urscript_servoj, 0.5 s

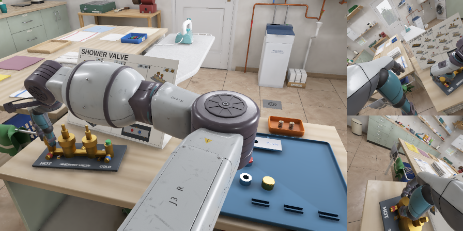R joints 132 20 -90 100 76 -59 34, 726 191 74, 0 0 -100, 62 79 0, 25, tips 21 34 153, 34 79 155, 9 79 155. L joints 132 67 -57 113 81 -98 42, 674 349 314, 0 0 -100, -100 0 0, 119, tips 21 14 152, 30 -130 154, 6 -130 154. Torso joints 273. Camera 165 -341 547, 84 19 -51, 22 -98 -1
servoj([2.3057, 0.3487, -1.5713, 1.7470, 1.3255, -1.0295, 0.5865]) # right
rq_move(202) # right
set_thumb([0.021, 0.034, 0.153]) # right
set_index([0.034, 0.079, 0.155]) # right
set_middle([0.009, 0.079, 0.155]) # right
servoj([2.3055, 1.1620, -0.9900, 1.9754, 1.4051, -1.7158, 0.7396]) # left
rq_move(0) # left
set_thumb([0.021, 0.014, 0.152]) # left
set_index([0.030, -0.130, 0.154]) # left
set_middle([0.006, -0.130, 0.154]) # left
set_torso([0.273])

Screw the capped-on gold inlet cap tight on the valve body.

servoj([2.3537, 0.2194, -1.6092, 1.7818, 1.0662, -1.4746, 1.4947]) # right
rq_move(242) # right
set_thumb([0.024, 0.063, 0.144]) # right
set_index([0.032, 0.063, 0.150]) # right
set_middle([0.008, 0.065, 0.149]) # right
